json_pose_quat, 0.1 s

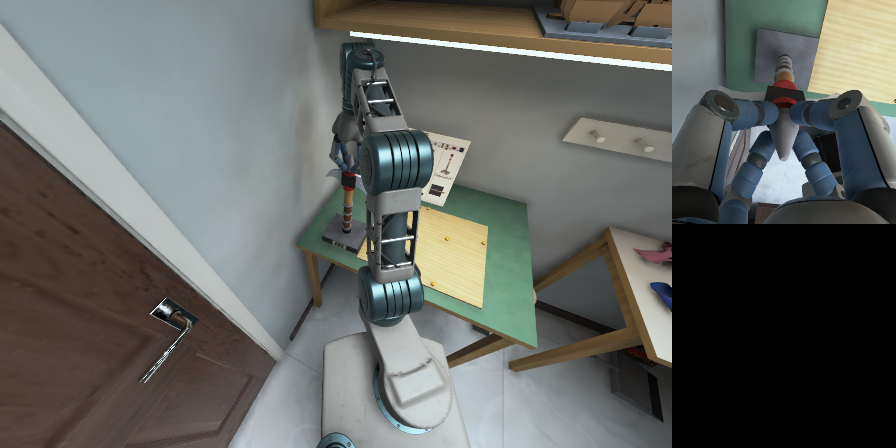R 601 118 363, 0 1 -100, -89 -46 0, 24, tips 0 -21 156, 20 0 156, 0 22 157, -22 0 157. Base. Camera 17 163 772, 64 0 -77, 0 -100 0
{"arm": {"position": [0.601, 0.118, 0.363], "rotation": [0.003, -0.855, 0.519, 0.001], "gripper": 0.024, "thumb": [0.000, -0.021, 0.156], "index": [0.020, 0.000, 0.156], "middle": [0.000, 0.022, 0.157], "ring": [-0.022, 0.000, 0.157]}, "base": [0.000, 0.000, 0.000]}

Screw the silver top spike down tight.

{"arm": {"position": [0.601, 0.118, 0.362], "rotation": [-0.001, -0.848, 0.530, -0.002], "gripper": 0.009, "thumb": [0.000, -0.013, 0.153], "index": [0.009, -0.001, 0.150], "middle": [0.000, 0.008, 0.151], "ring": [-0.008, -0.001, 0.151]}}
